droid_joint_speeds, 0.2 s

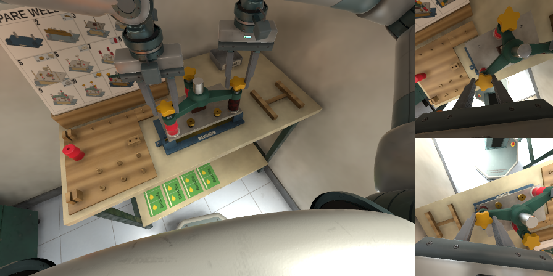R joints 98 42 -84 118 100 -97 -90, 517 -188 189, 0 0 -100, 22 98 0, 47. L joints 112 22 -99 121 107 -79 94, 457 35 189, 0 0 -100, -3 -100 0, 47. Torso joints 689. Base. Camera 123 -15 549, 51 -10 -85, -20 -98 0

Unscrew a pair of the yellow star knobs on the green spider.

[-0.09, 0.00, 0.11, 0.02, -0.03, -0.07, -2.07, 0.71, 0.20, -0.04, -0.24, 0.00, 0.11, 0.23, 2.00, 0.71, 0.003, 0.000, 0.000, 0.00]
